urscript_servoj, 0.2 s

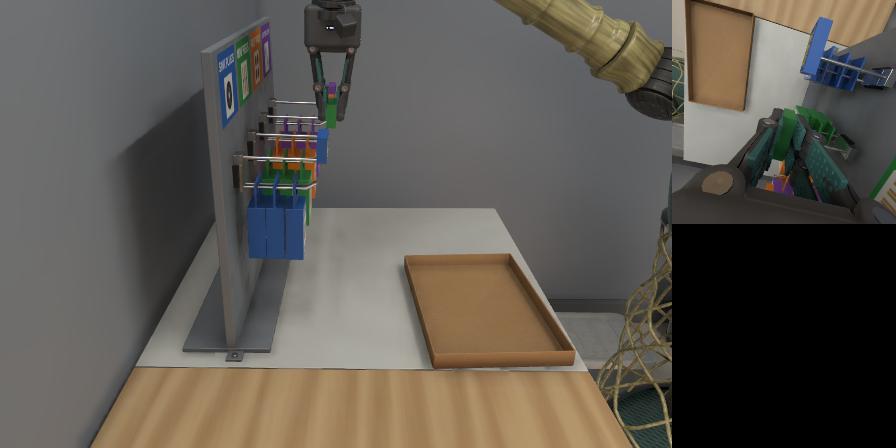R joints 128 32 53 69 -57 -88 -26, 892 -294 325, 2 -2 -100, 79 -61 3, 13. Torso joints 555. Camera 1418 489 522, -52 -76 -38, -83 56 -1
servoj([2.2341, 0.5597, 0.9170, 1.2082, -0.9949, -1.5439, -0.4564])
rq_move(225)
set_torso([0.555])

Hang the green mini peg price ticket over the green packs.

servoj([2.2493, 0.6216, 0.9257, 1.2592, -0.9992, -1.4887, -0.4833])
rq_move(238)
